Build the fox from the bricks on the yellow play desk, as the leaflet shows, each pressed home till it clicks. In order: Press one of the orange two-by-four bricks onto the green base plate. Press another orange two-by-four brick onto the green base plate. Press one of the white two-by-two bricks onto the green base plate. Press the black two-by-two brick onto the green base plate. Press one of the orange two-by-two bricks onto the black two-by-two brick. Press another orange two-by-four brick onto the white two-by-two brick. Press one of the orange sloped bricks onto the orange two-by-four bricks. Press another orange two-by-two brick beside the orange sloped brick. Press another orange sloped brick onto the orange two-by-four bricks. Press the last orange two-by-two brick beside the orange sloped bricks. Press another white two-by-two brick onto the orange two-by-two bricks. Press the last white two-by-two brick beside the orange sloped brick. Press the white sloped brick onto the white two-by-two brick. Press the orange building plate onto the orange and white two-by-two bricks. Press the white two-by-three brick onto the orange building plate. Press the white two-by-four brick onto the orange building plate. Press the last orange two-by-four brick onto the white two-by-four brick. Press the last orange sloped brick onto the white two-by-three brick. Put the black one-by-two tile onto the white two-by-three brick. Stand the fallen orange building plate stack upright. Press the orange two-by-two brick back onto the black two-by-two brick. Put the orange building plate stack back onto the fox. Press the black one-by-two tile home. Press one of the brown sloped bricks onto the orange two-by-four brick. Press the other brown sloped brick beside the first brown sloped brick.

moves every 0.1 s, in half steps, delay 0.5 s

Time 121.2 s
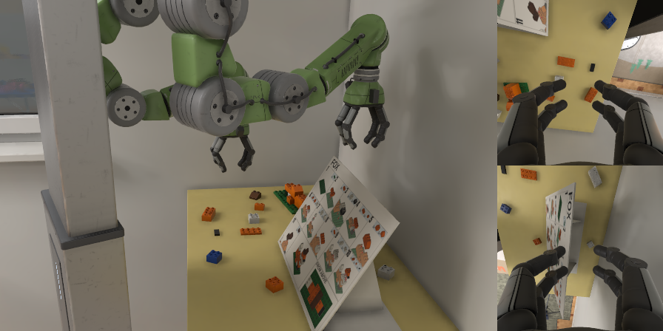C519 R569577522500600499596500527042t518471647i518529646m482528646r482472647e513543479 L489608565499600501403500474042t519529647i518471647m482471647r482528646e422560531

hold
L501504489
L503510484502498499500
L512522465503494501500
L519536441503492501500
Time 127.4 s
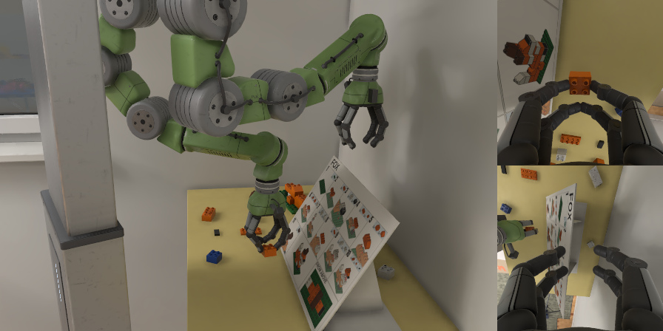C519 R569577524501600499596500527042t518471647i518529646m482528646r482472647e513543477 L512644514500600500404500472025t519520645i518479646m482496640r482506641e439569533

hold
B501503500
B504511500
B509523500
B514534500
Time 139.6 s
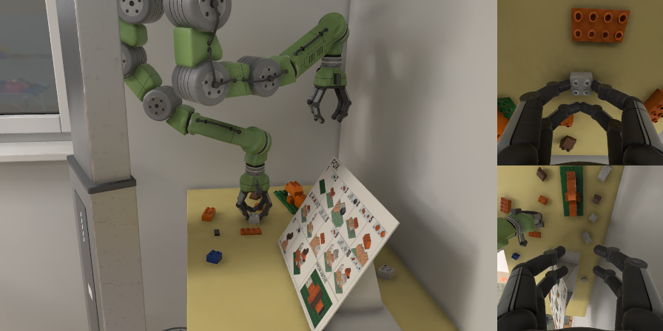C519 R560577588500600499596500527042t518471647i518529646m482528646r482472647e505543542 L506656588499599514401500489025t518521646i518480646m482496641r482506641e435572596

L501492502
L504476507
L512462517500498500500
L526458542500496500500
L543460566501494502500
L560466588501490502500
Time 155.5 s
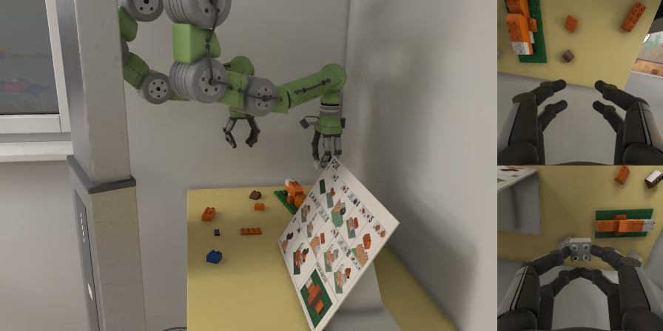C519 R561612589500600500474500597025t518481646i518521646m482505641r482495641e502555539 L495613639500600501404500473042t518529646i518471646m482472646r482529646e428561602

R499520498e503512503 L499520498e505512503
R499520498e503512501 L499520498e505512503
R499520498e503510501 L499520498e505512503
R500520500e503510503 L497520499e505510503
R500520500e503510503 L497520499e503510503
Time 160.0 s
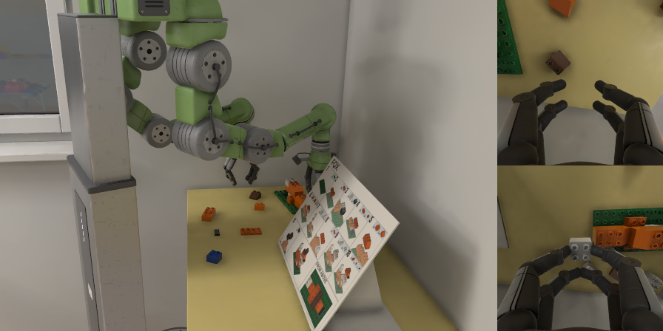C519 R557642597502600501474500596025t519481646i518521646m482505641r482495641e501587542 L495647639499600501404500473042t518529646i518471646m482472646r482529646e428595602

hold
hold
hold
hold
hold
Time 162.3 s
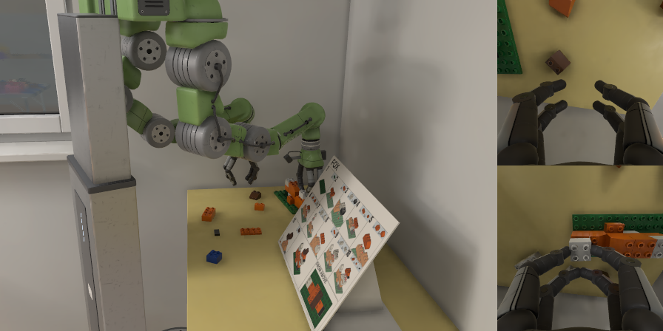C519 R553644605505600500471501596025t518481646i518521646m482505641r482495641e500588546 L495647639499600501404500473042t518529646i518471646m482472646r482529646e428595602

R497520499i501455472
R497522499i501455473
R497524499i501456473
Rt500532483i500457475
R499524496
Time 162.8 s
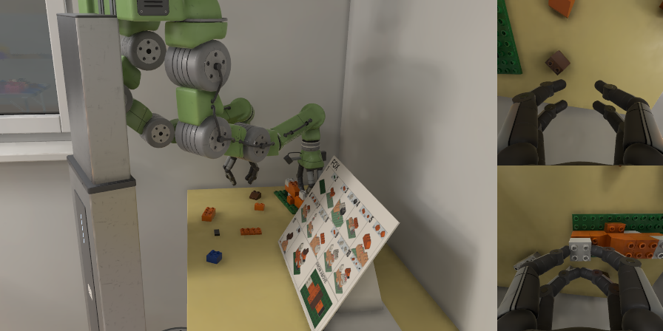C519 R553645605505600501471501596024t519480646i518521646m482505641r482495641e500588546 L495647639499600501404500473042t518529646i518471646m482472646r482529646e428595602

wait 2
R497520499
R497516499
R497510497
R497502497
R497500499
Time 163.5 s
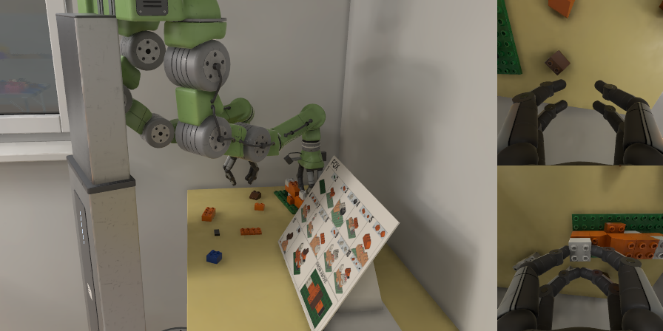C519 R553645605504600501471501596024t519480646i518520645m482505641r482495641e500588547 L495647639499600501404500473042t518529646i518471646m482472646r482529646e428595602

R497496499
hold
hold
hold
hold
hold
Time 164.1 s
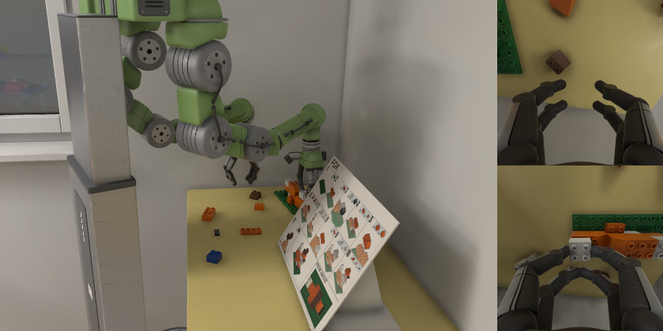C519 R553645605504600500471501596024t519480646i518521646m482505641r482495641e500588547 L495648640499600500404499473042t518529646i518471646m482472646r482529646e428595602

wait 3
R499504498
hold
R500504500
hold
hold
R499504498
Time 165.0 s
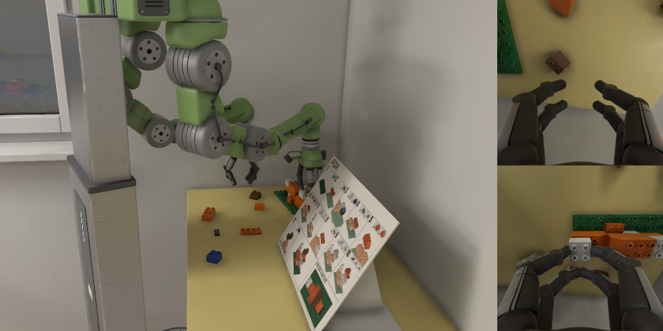C519 R553644605505600500471501596024t519480646i518521646m482505641r482495641e499588546 L495647639499600501404500473042t518529646i518471646m482472646r482529646e428595602

R499508498
R499512498
R497514499
R497518499
R499520498
R499522498
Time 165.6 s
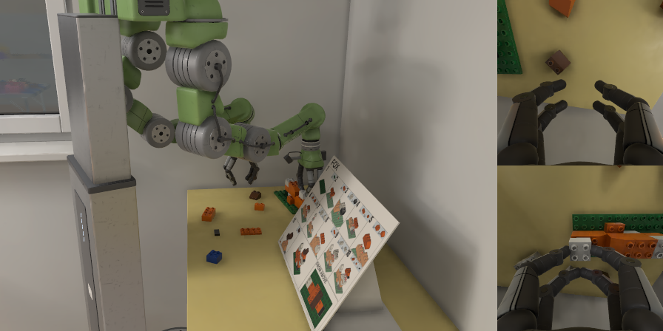C519 R553645605505600500471501596024t519480646i518521646m482505641r482495641e500588546 L495647639499600501404500473042t518529646i518471646m482472646r482529646e428595602

R497524499
hold
hold
hold
R497520499
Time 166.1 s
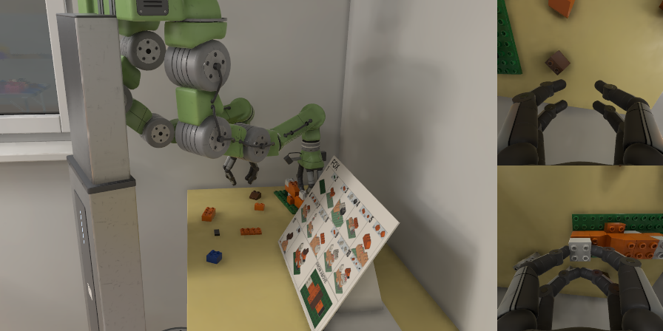C519 R553645605505600501471501596024t519480646i518521646m482505641r482495641e500588547 L495647639499600501404500473042t518529646i518471646m482472646r482529646e428595602

R497516499
R497510499
R497502499
R497498499
R497496499
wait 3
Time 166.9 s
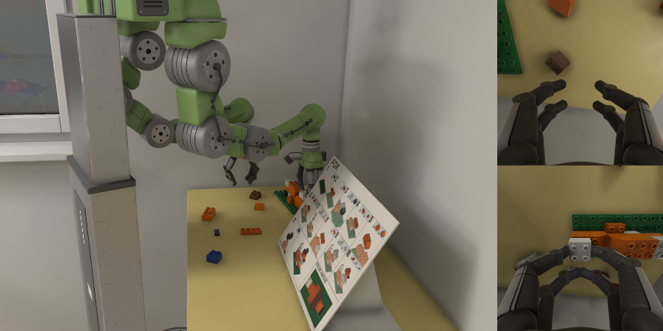C519 R553645605504600500471501596024t519480646i518521646m482505641r482495641e500588547 L495647639499600501404500473042t518529646i518471646m482472646r482529646e428595602

hold
hold
hold
hold
hold
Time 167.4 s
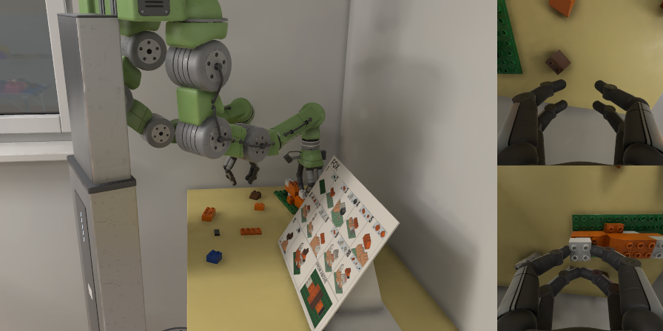C519 R553644605505600500471501596024t519480646i518521646m482505641r482495641e499588546 L495647639499600501404500473042t518529646i518471646m482472646r482529646e428595602

hold
R499502498
hold
hold
hold
R499504498501500502500
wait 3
R498504501
R498506501
R499506498
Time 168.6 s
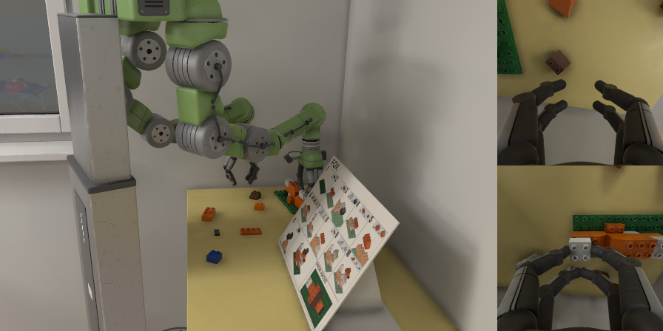C519 R553644605504600501471501596024t519480646i518521646m482505641r482495641e500588546 L495647639499600501404500473042t518529646i518471646m482472646r482529646e428595602

R499510498
R499512498
R499514498
R499518498
R499520498
R499518498
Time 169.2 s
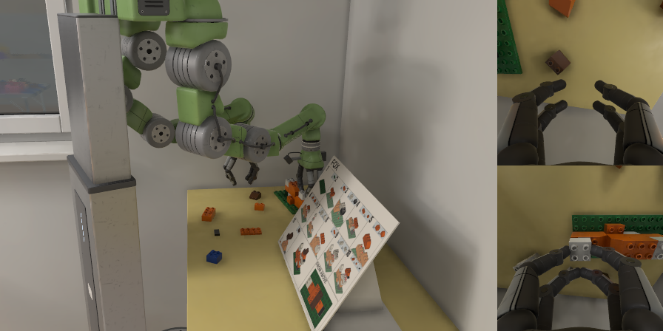C519 R553645605504600501471500596024t519480646i518521646m482505641r482495641e500588546 L495647639499600501404500473042t518529646i518471646m482472646r482529646e428595602

hold
hold
hold
R499514498t500517494i500475491m500486493r500515493
R499512498t500501500i500499500m500499500r500501500
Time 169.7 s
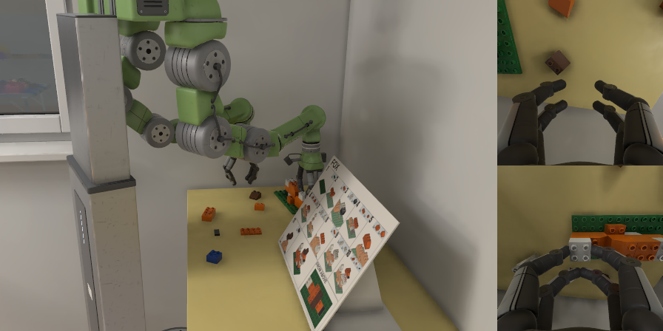C519 R553646605504600501471500596024t519480646i518521646m482505641r482495641e500589546 L495647639499600501404500473042t518529646i518471646m482472646r482529646e428595602

R499510498t500499500i500501500m500501500r500499500
R499506498t500499499i500501500m500501499r500499499
R499502498t500499499i500501500m500501499r500499499
R499500498t500498500i500502500m500502500r500498500
Rt500492501i500508501m500515503r500485503
R497498499i500509501m500517504r500482504
R498496501t500496501i500505501m500516504r500484504
R500492500i500499500m500510502r500490502
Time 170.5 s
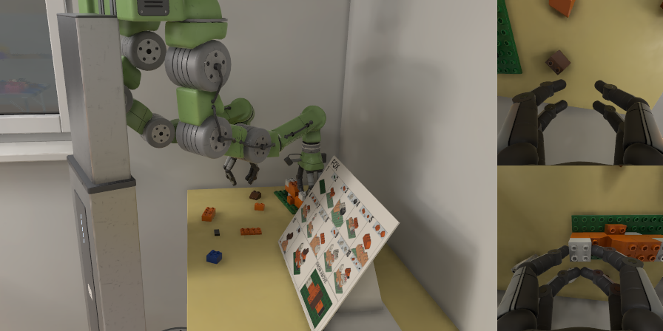C519 R553647605503600501471500596029t519478646i518523646m482507642r482493642e500589547 L495648639499600501404499473042t518529646i518471646m482472646r482529646e428595602

R506482498500496500500i500498500
R513474500501488497500
R528478503503468495500
R546486504503450495500e526468510
R563498505504436494500
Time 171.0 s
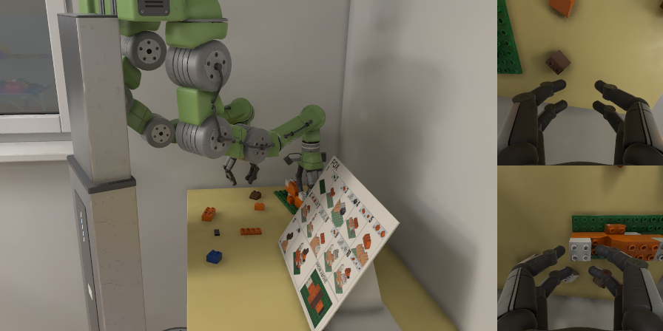C519 R553646605504600501471500596045t519470646i518531647m482523645r482477646e500589546 L495647639499600501404500473042t518529646i518471646m482472646r482529646e428595602

R570510507506428492500
R564522504506432494500
R556528503506442494500 L499502498
R536534501505460496500
R517538501503478497500
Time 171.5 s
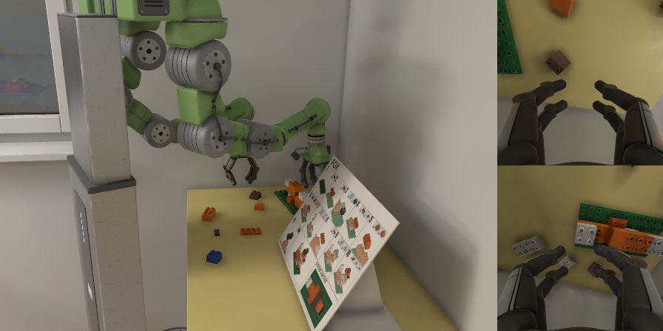C519 R559640606506600503450500587042t519471647i518529647m482528646r482472646e503585547 L495647639499600501404500473042t518529646i518471646m482472646r482529646e428595602

R506528500
R502516499
R500508500502500499500
hold
hold
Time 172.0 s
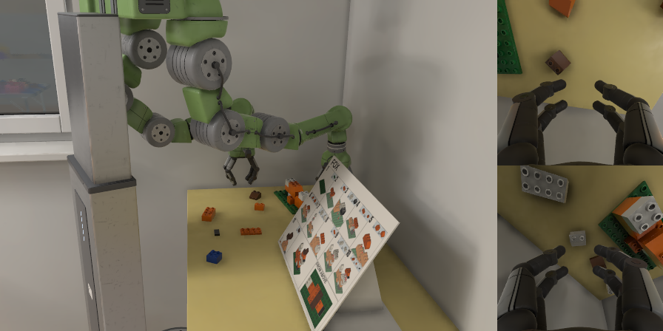C519 R575646608506599511412500547042t519471647i518529647m482528646r482472646e513582550 L495648639499600501404499473042t518529646i518471646m482472646r482529646e428594602

hold
hold
R497506499
R497510499
R496516501
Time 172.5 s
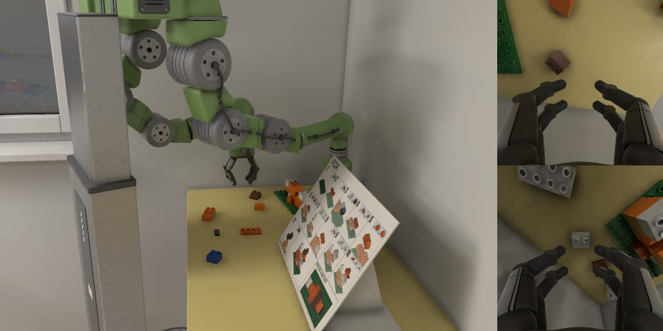C519 R576650608506599513410500544042t519471647i518529647m482528646r482472646e513583550 L495647639499600501404500473042t518529646i518471646m482472646r482529646e428594602

R498520501
R498522501
R500522500t500503500i500497500m500498501r500502501
R500518500t500509500i500491500m500492501r500508501
R499514498t500512500i500487500m500488500r500512500
Rt500505499i500493498m500493498r500507498
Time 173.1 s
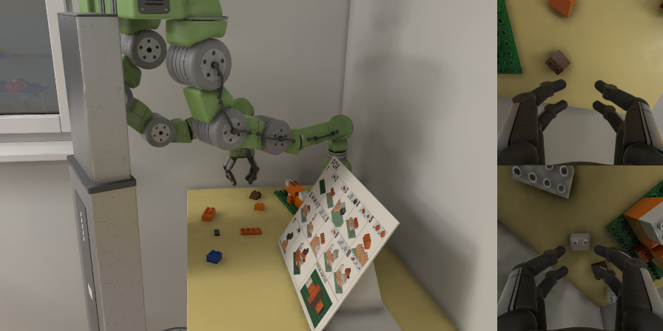C519 R575652608506599513410500544042t519471647i518529647m482528646r482472646e513584550 L495647639499600501404500473042t518529646i518471646m482472646r482529646e428594602

Rt500514495i500479492m500480492r500520492
Rt500525488i500464481m500468483r500532483
Rt500531484i500458476m500465479r500535479
Rm500476485r500524485
Rt499532484i500456475m500475484r500525484
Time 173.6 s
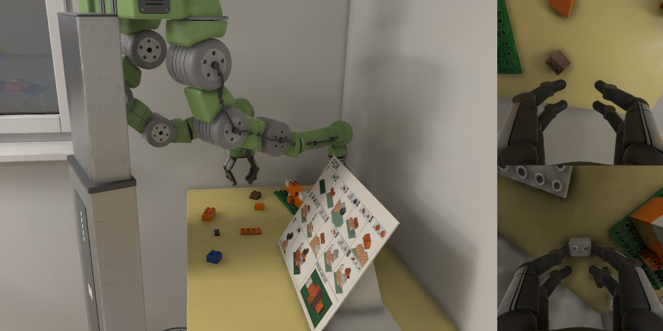C519 R575656608506599513410500544028t519479647i518522648m482520647r482480647e513585550 L495647639499600501404500473042t518529646i518471646m482472646r482529646e428594602

hold
hold
R500498500
R500492500
R500476500
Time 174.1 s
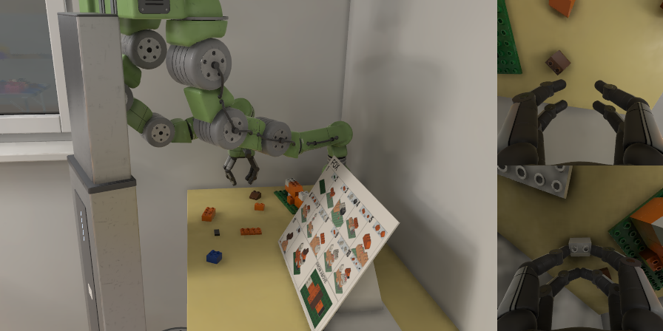C519 R575657608506599513410500544025t519480646i518521646m482505640r482495640e513585550 L495648639499600501404499473042t518529646i518471646m482472646r482529646e428594602

R497460499500498500500
R487448500500490500500
R472444499498480501500
R449450500498462501500
R426460499498446501500
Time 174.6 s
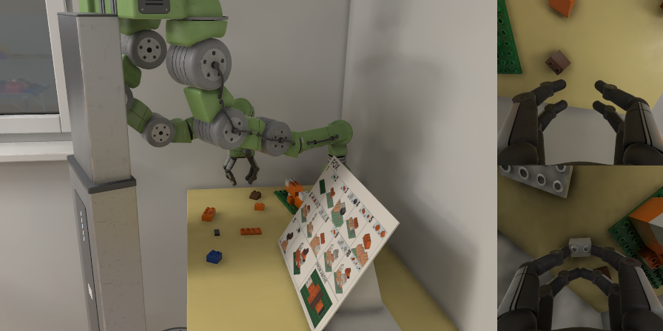C519 R575655608506599513410500544025t518481646i518521646m482505640r482495640e513585550 L495648639499600501404499473042t518529646i518471646m482472646r482529646e428594602

R411470499498434501500
R408478501498432501500
R425490501498444501500
R448502500498460501500
R470506499498476501500
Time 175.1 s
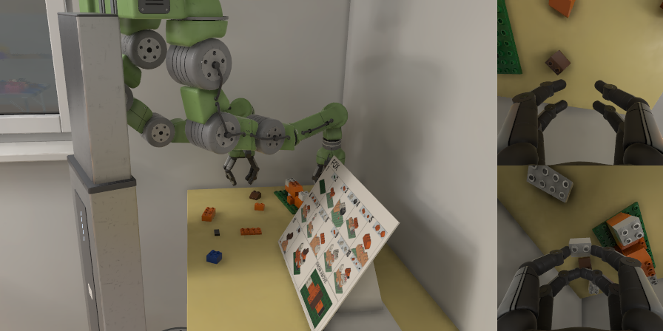C519 R567641608504599513403501523025t518481646i518521646m482505640r482495640e509583548 L495648639499600501404499473042t518529646i518471646m482472646r482529646e428594602

R487508500
Rt501531484i499455474
hold
Ri499455474
Ri499456474
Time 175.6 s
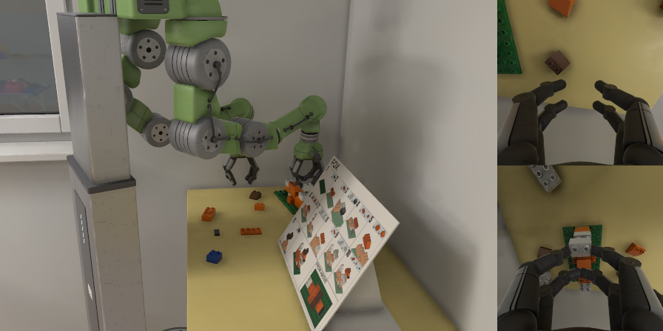C519 R548637608498599512403502475025t518481646i518521646m482505640r482495640e498583543 L495647639499600501404500473042t518529646i518471646m482472646r482529646e428594602

Ri499456474
Ri499456474
Ri499455474
hold
hold
R499502498500498500500
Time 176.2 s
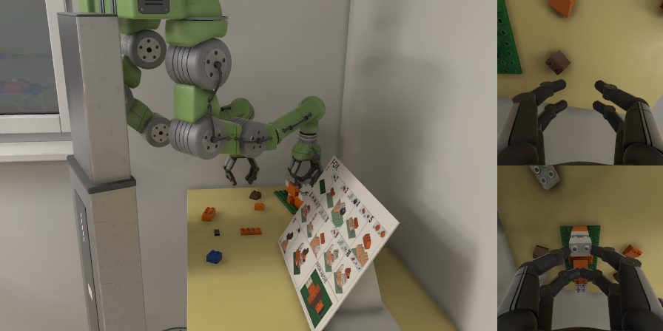C519 R547638608498599512404501473025t519481646i518521646m482505640r482495640e497584543 L495648639499600501404500473042t518529646i518471646m482472646r482529646e428594602

R499504498501498502500
R500508500
R502510499501500502500
R500510500
R500508500
R497508499
R497508499
R497510499
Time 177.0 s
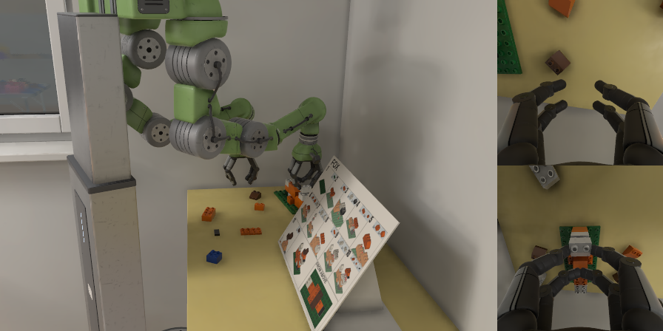C519 R547639608497599512404500472025t519481646i518521646m482505640r482495640e498584543 L495647639499600501404500473042t518529646i518471646m482472646r482529646e428594602

R499514498
R499516498
R499518498
R497520499
R497518499
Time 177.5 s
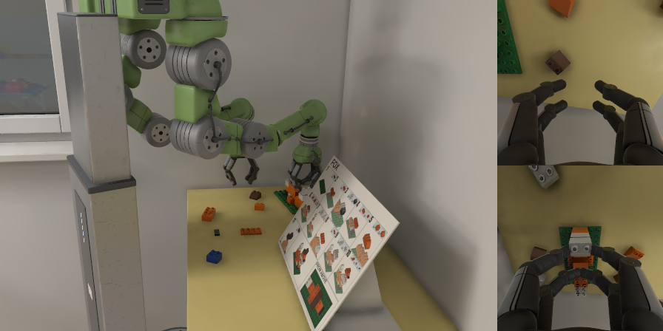C519 R547640608496599512404500472025t519481646i518521646m482505640r482495640e498584543 L495647639499600501404500473042t518529646i518471646m482472646r482529646e428594602

hold
hold
hold
R499516498t500516494i500475490m500487493r500514493
R499514498t500499500i500499500m500499500r500501500
